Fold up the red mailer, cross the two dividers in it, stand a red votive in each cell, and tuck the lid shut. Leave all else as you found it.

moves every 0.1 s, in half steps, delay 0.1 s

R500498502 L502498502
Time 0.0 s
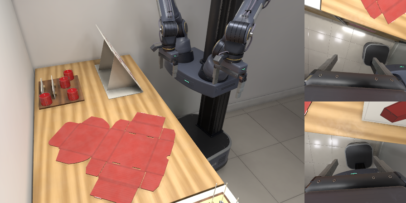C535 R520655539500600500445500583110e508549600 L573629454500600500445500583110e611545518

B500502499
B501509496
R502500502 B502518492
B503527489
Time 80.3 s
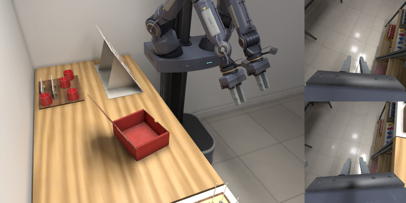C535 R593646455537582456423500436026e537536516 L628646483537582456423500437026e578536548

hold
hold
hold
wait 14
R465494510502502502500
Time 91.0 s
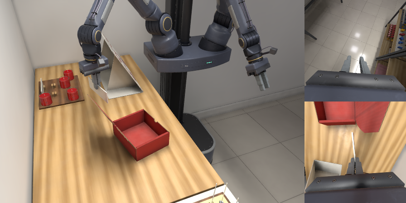C535 R446639469500600501423501436002e464535530 L628646483537582456423500437026e578536547

R586508441500492500500
R584510441498492500500
R582510439498490500500
R582512441500490500500
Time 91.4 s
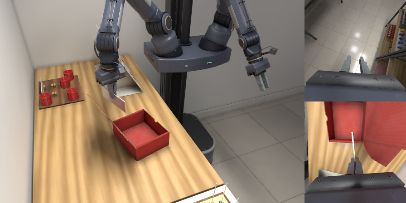C535 R464642455500600500428500431002e468539520 L628646483537582456423500437026e578536547

R586512439500490500500
R586514439498490500500
R580518443498492500500
R573526448498492500500
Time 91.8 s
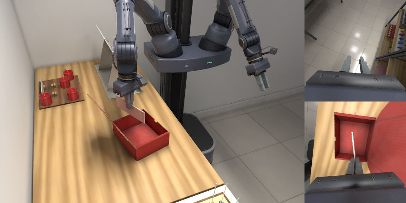C535 R482646441500600500433500426002e474546508 L628646483537582456423500437026e578535547

R548534469500494500500
R525536485
R508522496e497520488
R502504502498500500500
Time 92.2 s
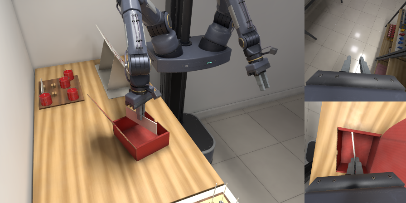C535 R489653436500600501435501424002e477552502 L628646483537582456423500437026e578535548

hold
hold
hold
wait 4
R496514504
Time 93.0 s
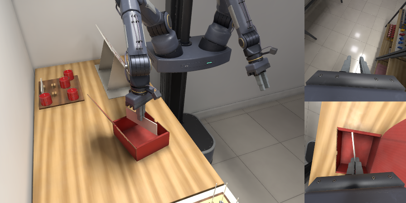C535 R489652437500600500435500424002e477552502 L628646483537582456423500437026e578536548

R492532504
R494550504
R498558502
R500558504
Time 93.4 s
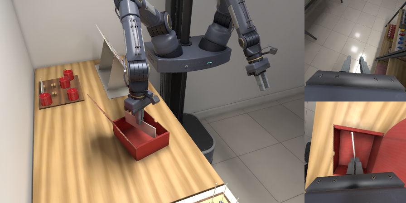C535 R488661437500600500435501424002e476558499 L628646483537582456423500437026e578536548

R500546502
R502532502
R502518502500498502514
hold
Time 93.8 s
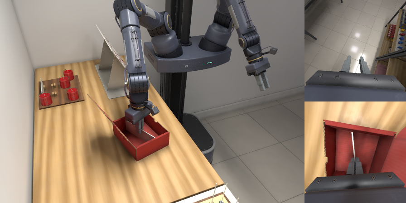C535 R488671437500600500435500424002e476562496 L628646483537582456423500437026e578535548

R500500502
hold
hold
R502496502
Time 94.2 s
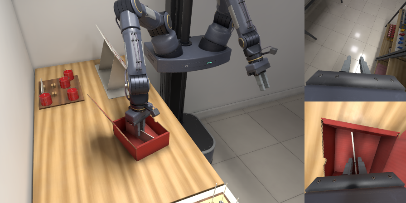C535 R488672437499600500435500424016e476562496 L628646483537582456423500437026e578536548

hold
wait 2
R502466502
R498434506
R480422525498504500500
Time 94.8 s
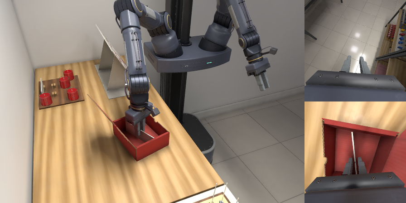C535 R488667437500600500435500424016e476558499 L628646483537582456423501437026e578536548

R457434546500506500500
R436458564500508500500
R427484576500508498500
R423494578500510500500
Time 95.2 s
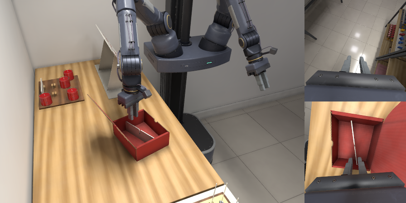C535 R477655448500600500432500427016e470547511 L628646483537582456423500437026e578536548

R423494578502510500500
R425494580502510500500
R423494580500510500503
R421494577500510500500
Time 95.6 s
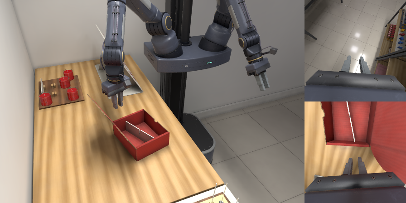C535 R459655464500600500426500432016e464541522 L628646483537582456423500437026e578536548

R419494573500510500500
R415494573500510500500
R416494569500510500500e476496541
R412494565500510502500e474500537
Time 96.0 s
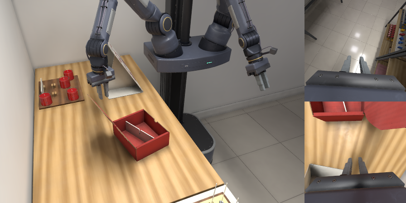C535 R441654480500600500421500438019e459538532 L628646483537582456423500437026e578536547

R406494565500510502500
R406494559500510500500
R404494556500510500500
R403496552500510500500
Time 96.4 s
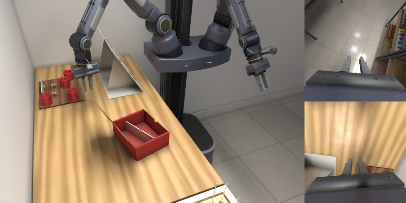C535 R420653493500600500417500445019e453540539 L628646483537582456423500437026e578536547

R401496548500510500500
R397494544500510500500
R399494540500510502500
R399494540500510502500
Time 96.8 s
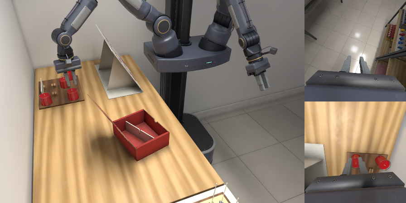C535 R397652503500600500413500451019e446547542 L628646483537582456423500437026e578535547

R399494540500510500503
R398496538500510500500
R396496538500510502500
R404500534500508502500
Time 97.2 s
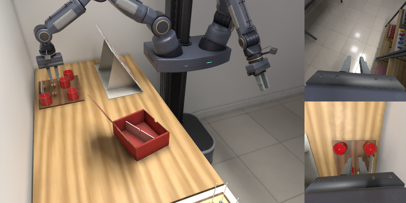C535 R375651511501600500409501458019e436560543 L628646483537582456423500437026e578535547

R410504533500508502500
R432516526500506502500
R459528518500504502500
R477524509
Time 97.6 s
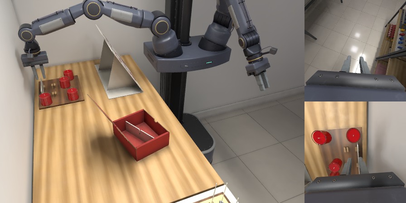C535 R358654517501600500407501462022e429580543 L628646483537582456423500437026e578535547

hold
hold
hold
hold
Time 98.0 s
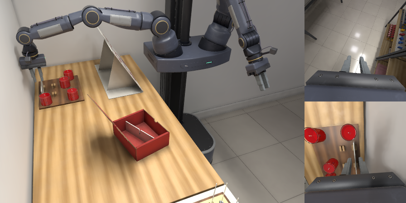C535 R356657517500600500407500463022e428582543 L628646483537582456423500437026e578535547

hold
R504528504
R506558504498502500500
R504562504
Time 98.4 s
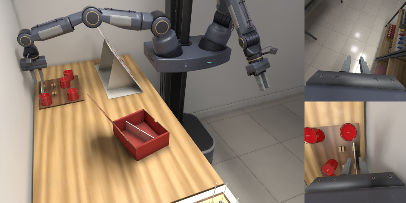C535 R356663517500600500407500463022e428585543 L628646483537582456423500437026e578536547

R502546502
R502526502
hold
hold
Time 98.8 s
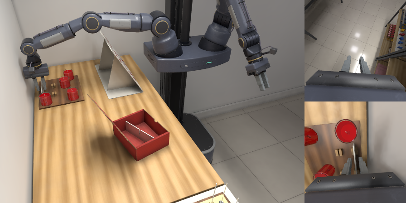C535 R356670517500600500407500464022e427589543 L628646483537582456423500437026e578535547

R502498502500500500478
R502498502
hold
hold
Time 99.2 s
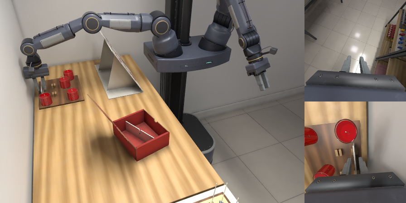C535 R356670517500600500407500464015e427590543 L628646483537582456423500437026e578535547

hold
hold
hold
hold
R502468502
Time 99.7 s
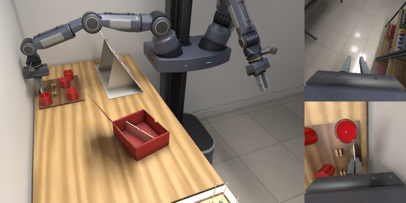C535 R356670517500600500407500464002e427589543 L628646483537582456423500437026e578535547

R504434502
R510410499
R523406489500502500500
R546416473500510500500
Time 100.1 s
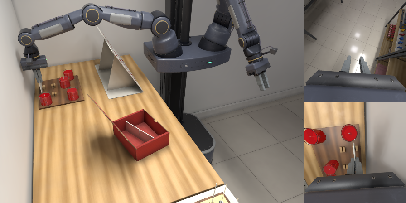C535 R358653516500600500407500464002e430576543 L628646483537582456423500437026e578535547

R567432460500518500500
R577448452500520498500
R583456449500522498500
R587464451500522498500
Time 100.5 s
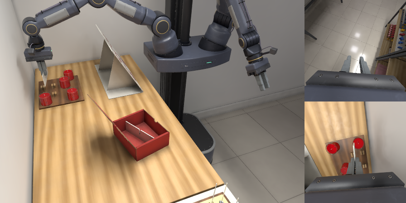C535 R374641505500600500402500479002e440555540 L628646483537582456423501437026e578536547

R589468455500522500500
R593472455500522500500e546446495
R595478458500520498500
R597482460500520498500
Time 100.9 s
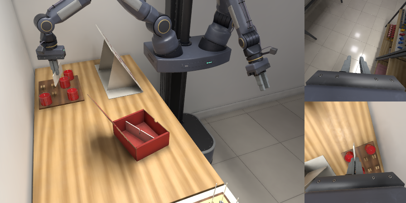C535 R394636495500600500400500495002e451543539 L628646483537582456423500437026e578536547

R596484464500518500500
R598488464500518500500
R598490466500516498500
R598492468500516498500
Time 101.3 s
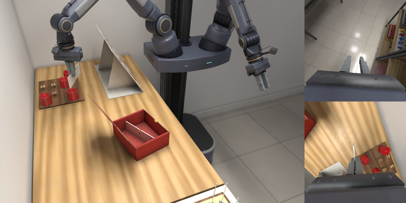C535 R415633487500600500400500509002e460534538 L628646483537582456423500437026e578536547

R602494466498518500500
R602496468498518500500
R600496468500518498500
R600496464500516498500
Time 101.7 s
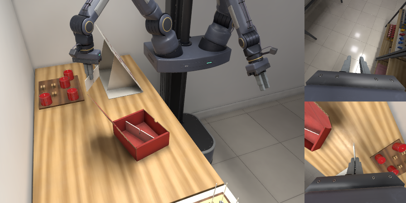C535 R438633479500600500402500522002e467530538 L628646483537582456423500437026e578536548

R600498462500516500500
R597500458500518500500
R595504454500520500500
R589508447500520500500
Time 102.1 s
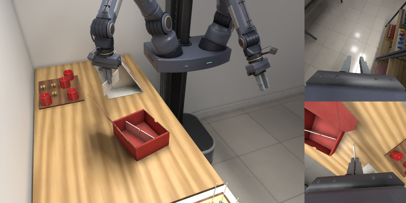C535 R459633470500600500406500535002e471530533 L628646483537582456423500437026e578536548

R586512439500522500500
R574516430498524498500e508530440
R565522422498526498500e508538432
R549528417498524500500
